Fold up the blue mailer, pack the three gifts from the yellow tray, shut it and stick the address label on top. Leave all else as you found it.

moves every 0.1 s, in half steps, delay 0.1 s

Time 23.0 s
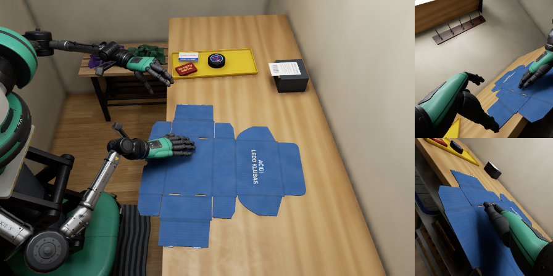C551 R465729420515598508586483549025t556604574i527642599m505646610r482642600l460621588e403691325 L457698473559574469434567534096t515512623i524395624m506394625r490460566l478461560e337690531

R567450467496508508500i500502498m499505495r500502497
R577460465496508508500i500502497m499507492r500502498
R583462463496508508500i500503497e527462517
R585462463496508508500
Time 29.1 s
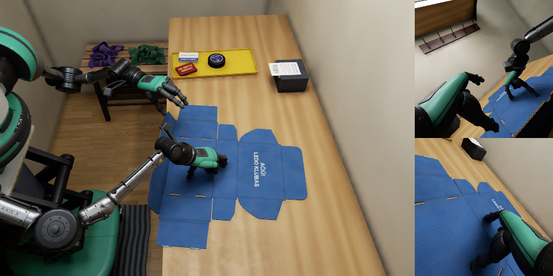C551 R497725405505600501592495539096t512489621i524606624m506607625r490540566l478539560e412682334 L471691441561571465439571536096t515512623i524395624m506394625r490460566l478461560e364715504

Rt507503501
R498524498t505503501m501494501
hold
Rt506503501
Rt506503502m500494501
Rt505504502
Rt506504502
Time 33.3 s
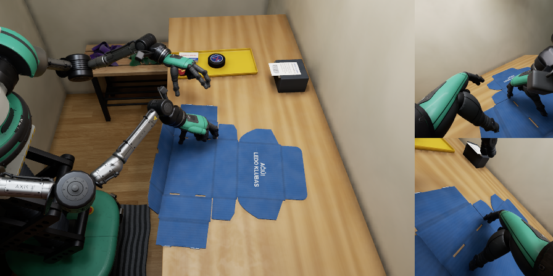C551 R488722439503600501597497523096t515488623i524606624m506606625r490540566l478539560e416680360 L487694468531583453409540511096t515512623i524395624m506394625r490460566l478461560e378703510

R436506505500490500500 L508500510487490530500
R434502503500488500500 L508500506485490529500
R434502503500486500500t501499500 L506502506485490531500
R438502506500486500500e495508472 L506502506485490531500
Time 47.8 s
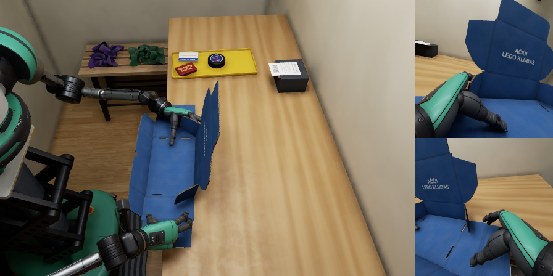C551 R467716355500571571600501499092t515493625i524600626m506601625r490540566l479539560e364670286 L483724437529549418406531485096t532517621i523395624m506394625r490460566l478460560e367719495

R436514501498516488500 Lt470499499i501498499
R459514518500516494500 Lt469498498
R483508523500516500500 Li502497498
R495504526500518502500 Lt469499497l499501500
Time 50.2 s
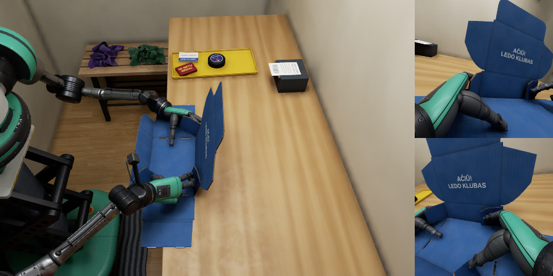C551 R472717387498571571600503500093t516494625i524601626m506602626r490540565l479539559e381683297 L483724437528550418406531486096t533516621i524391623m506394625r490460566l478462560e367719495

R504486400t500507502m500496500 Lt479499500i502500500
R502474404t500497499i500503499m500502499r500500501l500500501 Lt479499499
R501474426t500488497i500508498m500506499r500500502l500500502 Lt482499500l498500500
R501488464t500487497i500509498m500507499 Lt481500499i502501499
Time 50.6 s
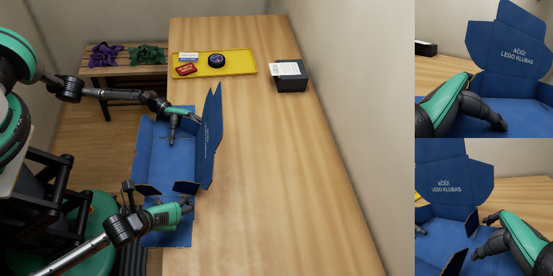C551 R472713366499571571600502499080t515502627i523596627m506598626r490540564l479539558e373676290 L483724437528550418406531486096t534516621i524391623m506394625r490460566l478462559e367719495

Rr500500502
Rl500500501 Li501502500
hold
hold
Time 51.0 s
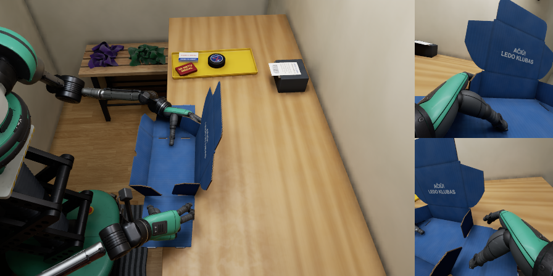C551 R472712363498571571600503500096t515490624i523604625m506604625r490540566l479539559e373675290 L483724437529550418406532486096t534516620i524392623m506394625r490460566l478461559e367719495

hold
R504504502 Ll499500501
hold
Lr500501500
R504502500
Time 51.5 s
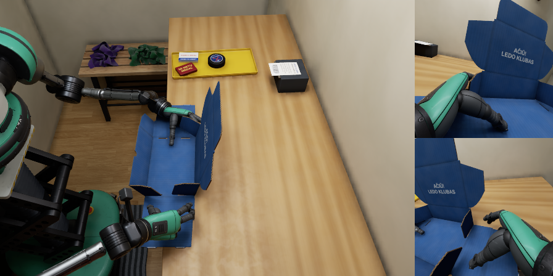C551 R472712363498571571600503500096t515490624i523604625m506604625r490540566l478539560e373676290 L483724437529549418406532486096t534516620i524392624m506394625r490460566l479461560e366719495

hold
hold
Ll498501501
Re498516504
Re496532510 Lr500499500
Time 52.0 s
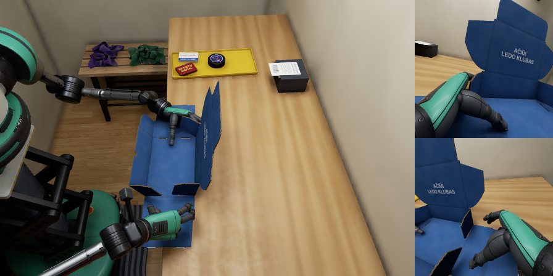C551 R472712363498571571600503500096t515490624i523604625m506604625r490540566l478539560e373677290 L483724437529549418406532486096t534516620i524392624m506394625r490460566l478462560e366719495

Re495542514 Li501500499
R504502502e495544516
Re495548520
Re495552524
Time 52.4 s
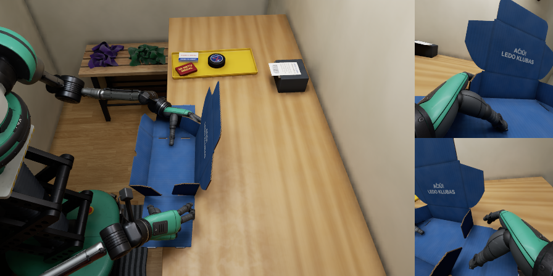C551 R472712364498571571600503500096t515490624i523604625m506604625r490540566l478539560e372686293 L483724437529549418406532486096t534516620i524392624m506394625r490460566l478462560e366719495

Re497554528
R502502500e497542522
Re500518512
Ll498500500
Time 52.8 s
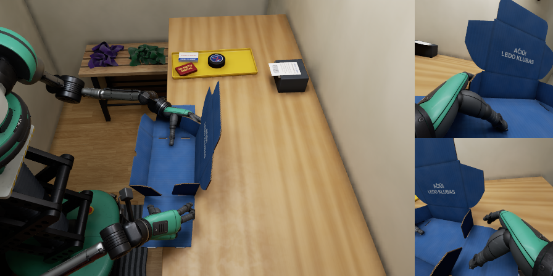C551 R472712363499571571600502499096t515490624i523604625m506604625r490540566l478539560e371694298 L483724437529549418406532486096t534516620i524392624m506394625r490460566l478462560e367719495

hold
hold
R486510491494496488500 L496526496504502492500
R469518483491490474500 L496524496504502488500
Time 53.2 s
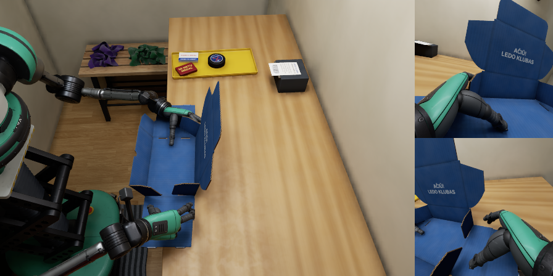C551 R472712363499571570600502500096t515490624i523604625m506604625r490540566l478539560e369694297 L483724437529549418406532486096t534516620i524392624m506394625r490460566l478462560e366719495

R459522478489488468500 L494522496503502486500i502499499r500501500
R459522478489488468500 L496520494503502486500l499500501
R459522480489488468500 L496518494505502484500l499500501
R459522480489488468500 L496518494505500482500
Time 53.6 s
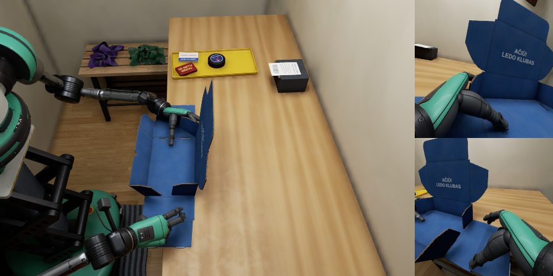C551 R463717358511575565597478509096t515490624i523604625m506604625r490540566l478539560e355691291 L483724437531547418408537486096t536515620i523394624m506394625r490460566l478462560e365719495

R459522480489488468500 L496516494505500482500i502497498r500500499
R459524478489488470500 L496516494505500482500l499500500
R459524478489488470500 Lr500499499
R461524478489488468500 L498518492i503496498
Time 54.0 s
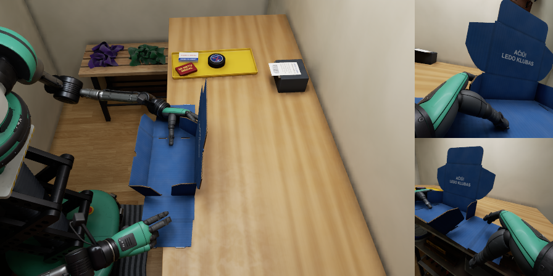C551 R454721353524576560588457519096t515490624i523604625m506604625r490540566l478539560e341695294 L482723437535544417411544486096t538514620i523394624m506394625r490460566l477461561e364720495

R461524478487488467500 Li503496498
R459524476487488467500 Li503496498l499500499
R459524476489488468500 Li503496498
R461526476489488468500 Li503496498r500500501l500500499
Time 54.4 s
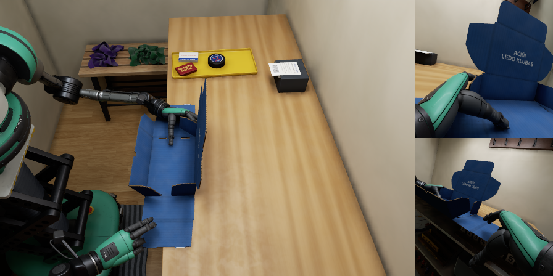C551 R445725348538574556573439530096t515490624i523604625m506604625r490540566l478539560e327707307 L482723437535544417411544486096t538514620i524393624m506394625r490459565l477461560e364720495

R461526478487486467500 Li503496498
R461524478487486469500 Li503496498l500501500
R469528481491490472500
R483534485493492476500 Li502496498
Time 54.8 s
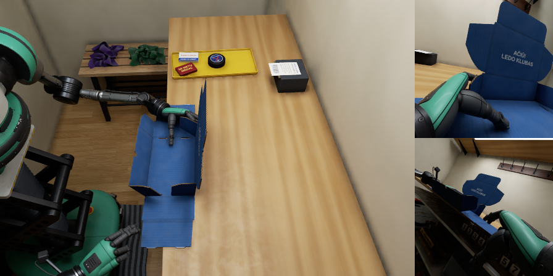C551 R437730343551568554554427541096t515490624i523604625m506604625r490540566l478539560e320714319 L482723437535544417411544486096t538514620i524392623m506394625r490460566l477462560e364720495

R502544490495494486500e513516515
R520550495 Li502496498
R528534497 L498518492506498492500
R530512499 L498518494506496492500
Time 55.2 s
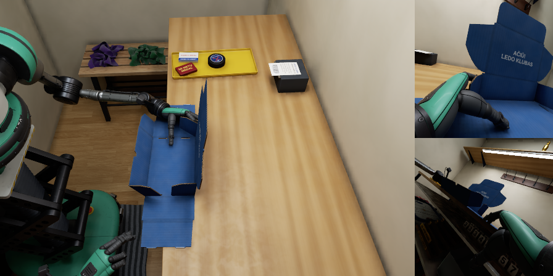C551 R438739342555564554546423545096t515490624i523604625m506604625r490540566l478539560e324717322 L482723437535544417411544486096t538514620i524392623m506394625r490459566l477462560e364720495

R530502499 L496518494506494492500
R530502499 L496518494506494492500i502497498l501500500
R530502499m500501500 L496518494506494492500l502499500
R528500499 L496518494506494492500i502498499
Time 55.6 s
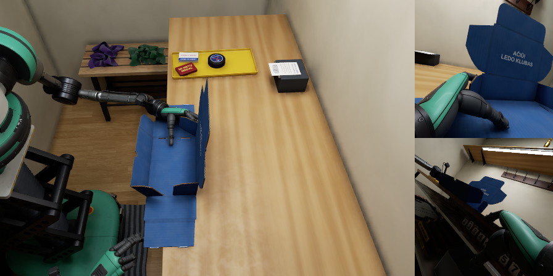C551 R444739342555564554546423545096t515490624i523604625m506603625r490540566l478539560e330718321 L482723438538544419412544483096t538514621i524391623m506394625r490459566l477462560e362721494

R518500499m500502500 Lr500501500
Li502499499
Lt477503499
L498518490506500494500i502500499r500500499
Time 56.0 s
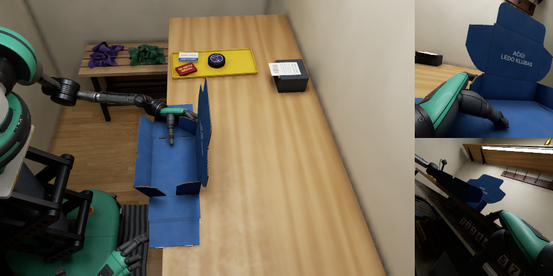C551 R447739341555564554546423545096t515490624i523604625m507603625r490540566l478539560e332719320 L482723438540544420413545481096t538513621i524391623m506394625r490460566l478461560e362721494

Rm499502500
hold
R502506500500498500500m499502500 L498516490506500492500i502499499
R496532494500492500500m499502499 L496514490507500486500i502499499
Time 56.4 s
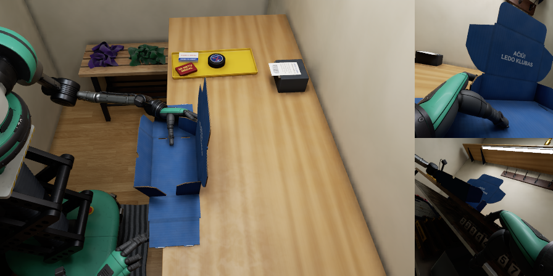C551 R446739341555564554546423545096t515490624i523604625m506604626r490540566l478539560e332719320 L482723438540544420413544480096t538513621i524392623m506394625r490460566l478461560e361722494

R496558488500488502500 L496512490507500480500i502499499
R532554491m501500500 L496514490509500484500i502499499
R568534499m501499500
R556516502
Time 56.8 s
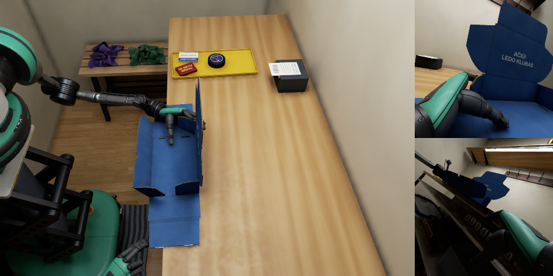C551 R450749340552564557543423547096t515490624i523604625m506606625r490540566l478539560e343721321 L481722438543542420416550480096t538512621i524393624m506394625r490460566l478461560e361721495

R522500501498500500500m500499500e516496493 Lr500500501
R502470500e493490484 Le496506488
R500440500 Li502497498
R502422504
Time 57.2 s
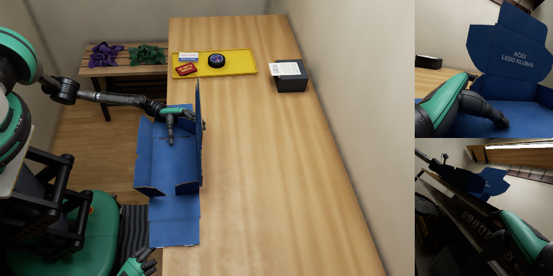C551 R455745341551564557543424548096t515490624i523604625m506604625r490540566l478539560e343719318 L482722438543542420415550481096t539512621i524393624m506394625r490460566l478461560e361721495

R502414508
R501406516498502504500
R501402526494504508500e484464451
R502410542488512512500e482452441
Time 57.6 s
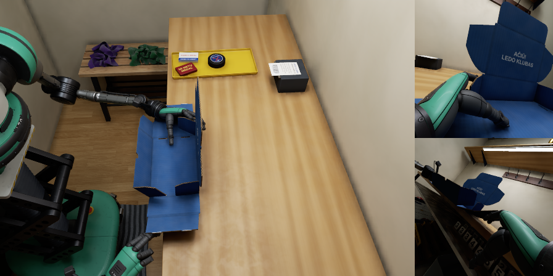C551 R455726343551567555545425549096t515490624i523604625m506604625r490540566l478539560e340714311 L482722438543542420415550481096t539512621i524393624m506394625r490460566l478461560e361721495

R502424552485520515500m500501500 Li503496498
R500442556490524512500 Lr500500499
R500458554496526508500i501502500
R498470554500526504500e499476480
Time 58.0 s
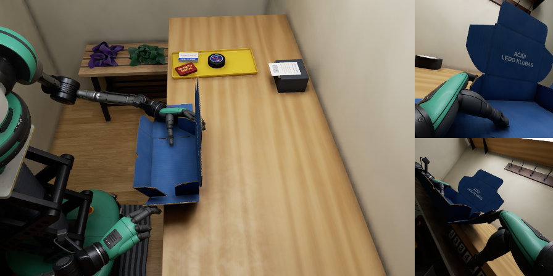C551 R455712353551576541559435548096t515490624i523603625m506605625r490540566l478539560e338701298 L482722438543542420415550481096t539512621i524392624m506394625r490460566l478461560e361721495

R496478556502528500500i501503499e492546542
R496482550504528498500e489584582 Lr500499500
R501490528502520498500e496540540
R504498508e505478476
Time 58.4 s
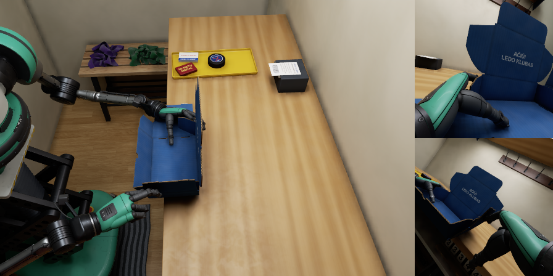C551 R454707364558575531567434534096t515490624i523602626m506605625r490540566l478539560e337710307 L481722438543542420415550481096t539512621i524392623m506394625r490460566l478461560e361721495

Ri501505498e510448446
Re512444448 Lr500501500
Re512448454
Ri501505498e514450461
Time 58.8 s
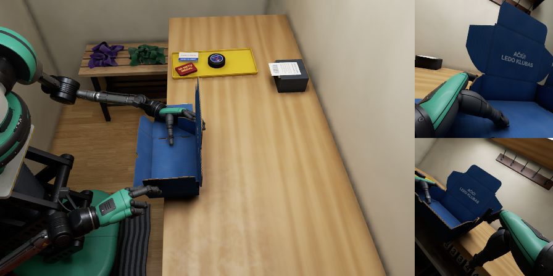C551 R454706364559575530567434534096t515490624i523603625m506605625r490540566l478539560e339700297 L482722438543542420415550481096t539512621i524392623m506394625r490460566l478461560e361721495

Re513452464
Ri502506498e513454470
Re513460476 Lr500500501
R499502518504510498500t500499500e497526516
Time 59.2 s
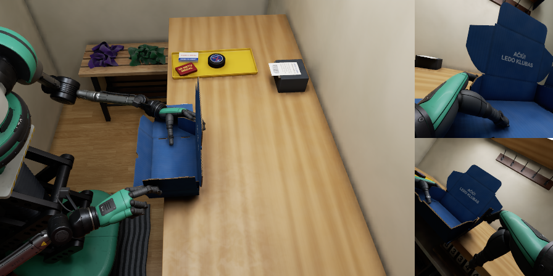C551 R454707364559575530567434534096t515490624i524605625m506605625r490540566l478539560e342690291 L482722438543542420415550481096t539512621i524392623m506394625r490460566l478461560e361721495

R494504544506524492500e479610575
R492502558506534490500
R494502560506536492500
R498500554504536496500i500499500 Lr500500499
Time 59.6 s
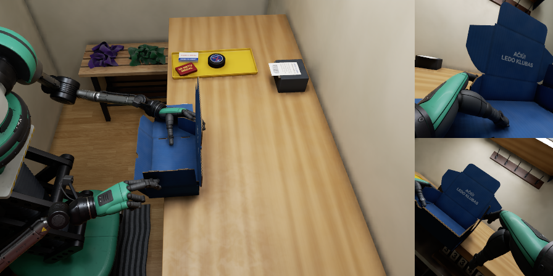C551 R453707373567571522569430518096t515489623i525608623m506605625r490540566l478539560e337715313 L481722438543542420415550481096t539512621i524392623m506394625r490460567l478461560e361721495

R500502548502536500500i500498501
R508500540498530504500
R519500535498520510500t500501500i501499501
R533500527497504516500
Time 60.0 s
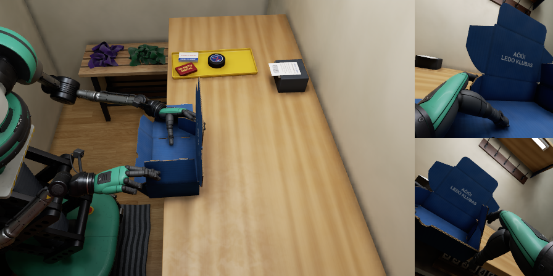C551 R453706382570571506572430501096t515489623i523606624m506605625r490540566l478539560e339727339 L482722438543542420415550481096t539512621i524392623m506394625r490460566l478461560e361721495

R545502522495488524500t500502501m500499500 Li503498499
R547504518495480528500t500505502i501499500 L500514488
R541508514495476530500t500512503i501496501m500495500r500500498l501500499
R530512513493476532500t501520504i501492502m500491501r500500497l501500497
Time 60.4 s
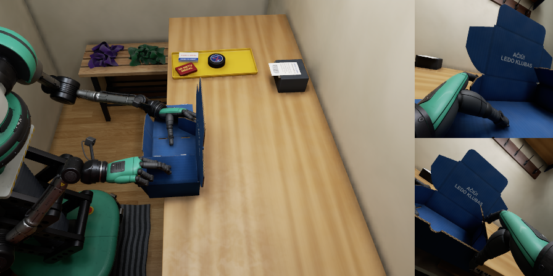C551 R460707387557582509582443508096t514490624i522603625m506604625r490540566l478539560e357727338 L482722438543542420415549481096t539512621i523392623m506394625r490460566l478461560e361721495

R520516513493478532500t502530504i500489503m500487501
R516518513493484532500t503529503i500492502m500489501r500500497 Li503499499
R514520513491490532500t503518502i501496501m500494500r500500497l500500498 Lr500500501
R511522514489498534500t504510501i501500500m500499500l500500498 Li504499499
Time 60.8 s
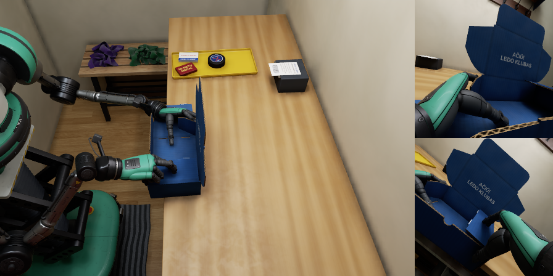C551 R462709389536593510590463523075t510503626i522592628m506594626r490540563l479539557e371723338 L482722438543541420416550480096t539511621i523391623m506394625r490460566l478461560e361721495

R511526514487504534500t505505500i501505499m501501500r500501498 Li505499499
R512528506481510527500l500501499 Li505499499r500499500
R510524496475512521500t503506500i500502499m500499500
R506522490469510513500t502508500i500500499m499497500
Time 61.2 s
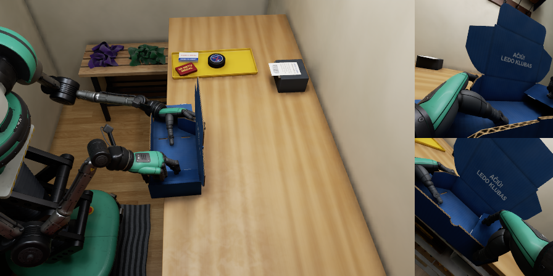C551 R463713392517599498596484523075t513504626i523593628m507596625r490541560l479540555e382720343 L482722438544541420416550480096t539511621i523392623m506394625r490460566l478461560e361721495

R505522484466510507500t501509500i500499499m499496500
R507518484474508503500t501510500i500500499m499495500 Lr500501500
R506510488t500510499i500500498m499494500 Li504499499
Rt500512499i500500498m499493500 Li504499499
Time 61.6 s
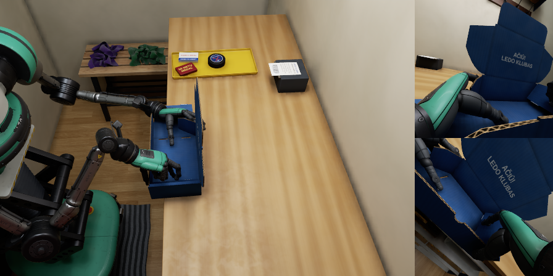C551 R463715390512597478598493520068t516508626i523588629m507595625r490541560l479540555e386717344 L482722438544541420416550479096t539511622i524392623m506394625r490460566l478461560e361721495

Rt499513499i500499498m499493500r500501499l500500499
Rt499514499i500497499m499491500r500501498l500501498
Rt499511499m499493500r500501497 Li504498499
Rt499507499i501499499m499496500l500501498
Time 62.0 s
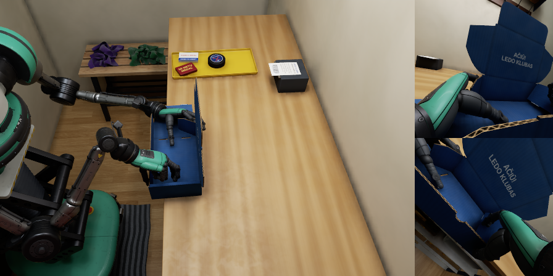C551 R462716389511597477598493520062t516511625i523586627m507589625r490542559l478541553e386717344 L482722438544541420416550479096t539510622i524393624m506394625r490460566l478461560e361721495

Rt499503499i501502499m500499500r499501498l500501498 Lr500499499
R506506492498500500500t499499499i501505499m500501500
R501506486490490500500t499498500i500505500m500502500r500500501l501500501
R495506480482478499500t499498500m499503500
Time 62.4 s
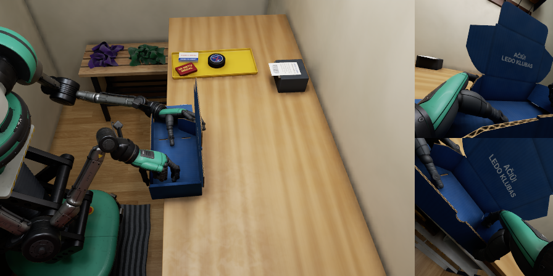C551 R462716389512596476597493521064t516509625i524588626m507588625r490543557l478542551e385717342 L482722438544541420416550479096t539510622i524392623m506394625r490459566l478461560e361721495

R493506476482470501500t499496500i500503500m499503500r500498503l501498502 Lr500501501
R495506476484468503500t500496500i500501500r500499505l500499503 Li503498499
R501504478488468504500t500492500i500503500m499503501r500499503l500498505
R505504480490466506500t500495500i500501500m499500501r500500502l500500504
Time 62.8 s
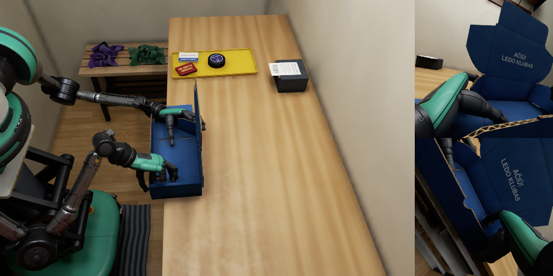C551 R461716385518593468590498543072t515505625i524591626m507593625r490541561l479540554e385716335 L482722438544541420416550479096t539510622i525392623m506394625r490460566l478461560e361721495

R509504480494464508500r500500502l500500503 Li502498499
R511504482494464508500t500501500m499497500r500499504l500499503
R513504484494464508500t500503500m499498500
R515504487494466508500t500516500i500494500m500492499r499500500l501500499
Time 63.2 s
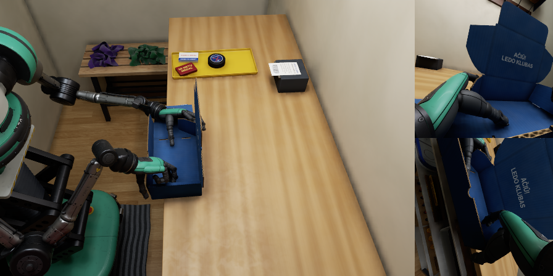C551 R462716383522592468575505566076t515502625i524592626m506593625r490540564l478539559e385713330 L482722438544541420416550479096t539510622i524392623m506394625r490460566l478461560e361721495

R517504487492466508500t500508500i500497500m500496500r500501498 Lr500499500
R516504489492464508500t500503500i500499500m500498500 Lt476506498
R518504493492464508500t500503500i500497500m500495500l500500499
R518506495490466508500l500500499
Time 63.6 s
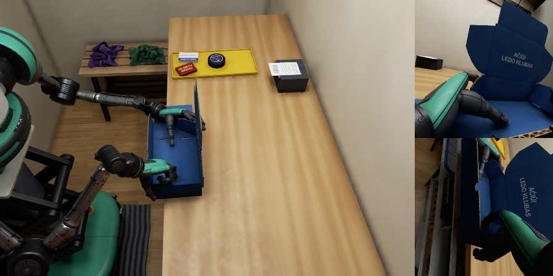C551 R465716381526591469555513583065t515510625i524589626m507590625r490541563l479540558e388709327 L482722438544541420416550479096t539510622i524392623m506394625r490459566l478461560e361721495

R518506497490466508500
R518506497488466506500
R518508499488466506500
R516508503488466506500
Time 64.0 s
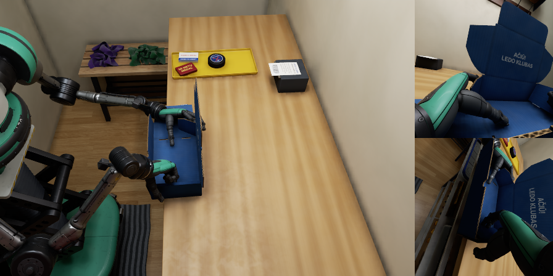C551 R468717381530590468531522592058t516513625i523586626m507586625r490541563l479540557e393705327 L482722438544541420416550479096t539510622i524392623m506394625r490459566l478461560e361721495

R514508505488466504500t500504499i500496499m500495500 Lr500501500
R514508507488468502500
R512508506488474502500t500505499i500495500m500495500
R512506504492482502500t500505500i500495500m500495500 Li502499499
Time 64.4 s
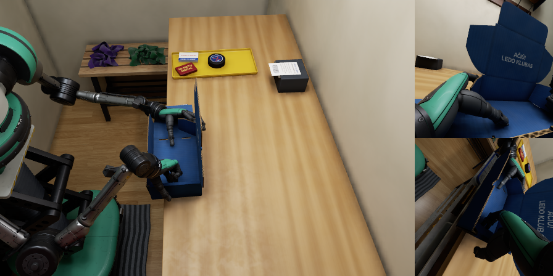C551 R471718382536588468508531595050t516517624i523582625m507582625r490541563l479540557e397702328 L482722438544541420416550480096t539510622i524392623m506394625r490460566l478461560e361721495

R510506502496490502500i500495500m500495500
R508506500t500504500i500495500m500496500
R506504498498498500500t500504500i500495500m500496500
R506502498t500504500i500495500m500496500 Li503498499r499499499
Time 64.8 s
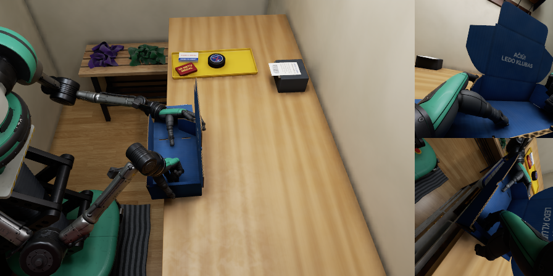C551 R473719383537587468501534594041t516521624i524578625m507577625r490541563l479540557e399701329 L482722438544541420416550479096t539510622i524393624m506394625r490460566l478461560e361721495

R504502498500500500500t500504500i500495500m500496500
Rt500504499i499495499m500496499 Lt476507498
Rt500505499i499494500m500496500
Rt500506498i499494499m500496499r500500499l500500499 Lr501500501
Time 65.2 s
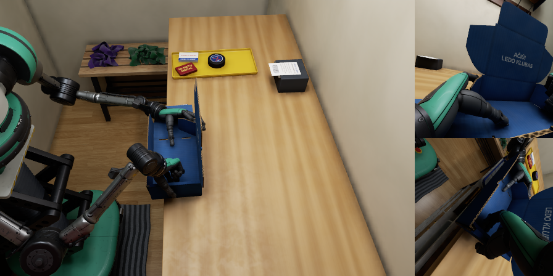C551 R473719383538587468501534594033t516525624i524575625m507572625r490541563l479540557e399701329 L482722438544541420416550480096t539510622i524392624m506394625r489459566l478461560e361721495

Rt500506499i500494499m500496499r500500498 Lt474506498
Rt500507499i500494499m500495499l500500498
R502502500t500506499i500494499r500501498l500501498
Rt500507498i499494499m499496499 Li503498498r500501500
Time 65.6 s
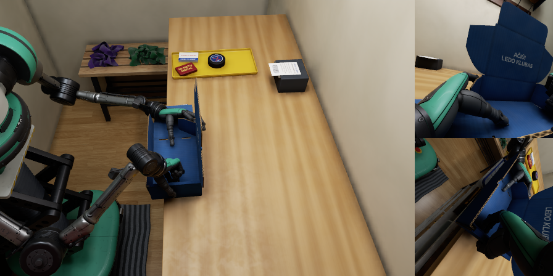C551 R473719383538587468501534594024t516530623i524570625m507568624r490541561l478540555e398701329 L482722438544541420416550480096t539510622i524393624m506394625r490459566l478461560e361721495

R502502500502500500500t500509498i499494499m499495499
Rt500510498i499494499
R502500500502500500500t500511497m500496499
R502500500504500500500t501512497i500495499m500496499 Lr499500499
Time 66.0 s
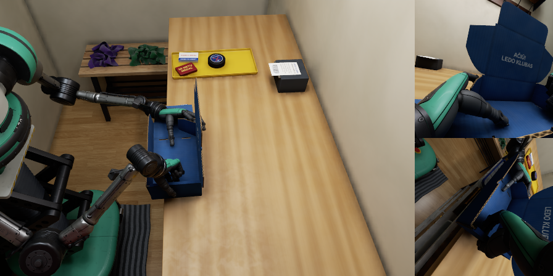C551 R473719382538587469501533594017t516532623i523566624m506564623r490542560l478541554e398701328 L482722438544541420416550480096t539510622i524392624m506394625r490460566l478461560e361721495

R502500500506500500500t501513496i500494499m500495499 Li503497498
R502500502506500500500t501514496i500494499m500495499 Li503497498
R502500502506500500500t500515495i499493499m500494498 Li503497498
R502498502506500500500t501517494i499493498m500494498 Lr501500500
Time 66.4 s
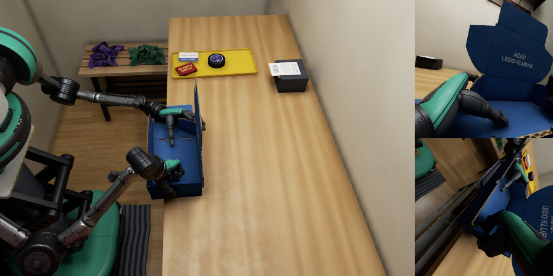C551 R473719382538588472501530596013t516534623i523563624m506562624r490542560l478541554e397702327 L482722438544541420416550480096t539510622i524392623m506394625r489460566l478461560e361721495

R502498502506500500500t501518494i499492498m500493498r500500499
R502498502508500500500t501520493m500493498
R502498502508500500500t501521492i499493498m500493498
R502498502506500500500t501523491i499492498m500492497l501500499
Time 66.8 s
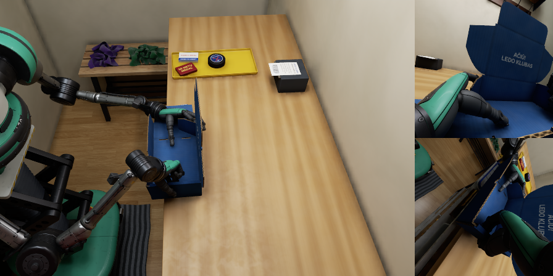C551 R473719382538590476501525597009t516535623i523560624m506559623r490542560l478541554e396702327 L482722438544541420416550480096t539510622i524392623m506394625r490460566l478461560e361721495

R502498502504500500500t501525490m499492497 Lr500499501
Rt502526489i499492497m499491496r500500499 Lr499499501
Rt502527488i499492497m499491496
Rt502528487i499492497
